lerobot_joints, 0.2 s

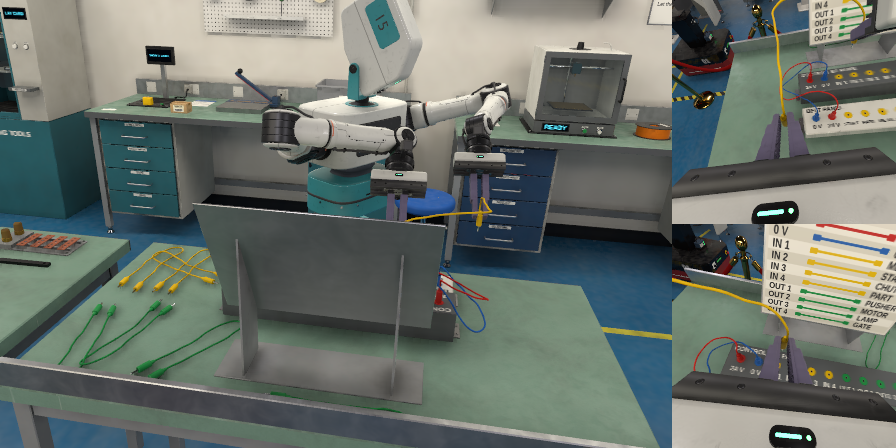R joints 123 50 -115 122 -114 104 118, 487 -357 222, 45 -60 -67, -80 -60 0, 12. L joints 111 25 -103 102 -96 42 31, 537 -71 220, 44 -57 -69, -80 -59 -3, 12. Torso joints 357. Base. Camera 1142 -1256 725, -63 67 -39, 72 69 3
{"right_j1.pos": 122.8, "right_j2.pos": 49.5, "right_j3.pos": -115.2, "right_j4.pos": 121.7, "right_j5.pos": -113.9, "right_j6.pos": 104.0, "right_j7.pos": 117.6, "right_grip.pos": 10, "left_j1.pos": 110.7, "left_j2.pos": 25.5, "left_j3.pos": -102.5, "left_j4.pos": 102.2, "left_j5.pos": -95.9, "left_j6.pos": 41.6, "left_j7.pos": 31.2, "left_grip.pos": 10, "t1.pos": 356.6, "forward.pos": 0.0, "left.pos": 0.0, "turn_left.pos": 0.0}

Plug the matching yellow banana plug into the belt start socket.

{"right_j1.pos": 122.5, "right_j2.pos": 48.9, "right_j3.pos": -115.3, "right_j4.pos": 120.9, "right_j5.pos": -113.9, "right_j6.pos": 103.9, "right_j7.pos": 117.5, "right_grip.pos": 0, "left_j1.pos": 110.3, "left_j2.pos": 25.5, "left_j3.pos": -102.6, "left_j4.pos": 101.6, "left_j5.pos": -95.5, "left_j6.pos": 41.3, "left_j7.pos": 30.4, "left_grip.pos": 0, "t1.pos": 356.6, "forward.pos": -27.3, "left.pos": 0.7, "turn_left.pos": -2.6}
